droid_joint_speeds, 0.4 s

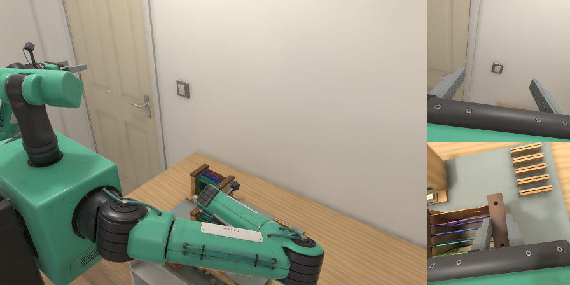R joints 74 58 -97 131 -144 74 83, 516 -234 153, 55 -1 -84, 0 -100 1, 25. L joints 19 65 46 141 63 -84 -145, 420 455 626, 100 5 -7, 5 -100 5, 110. Torso joints 748. Base. Camera -220 -757 1009, 67 55 -50, 63 -78 -1

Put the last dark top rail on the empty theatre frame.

[-0.04, 0.00, -0.01, -0.02, -0.04, -0.02, 0.01, 0.87, 0.00, 0.00, 0.00, 0.00, 0.00, 0.00, 0.00, 0.00, 0.000, 0.000, 0.000, 0.000]
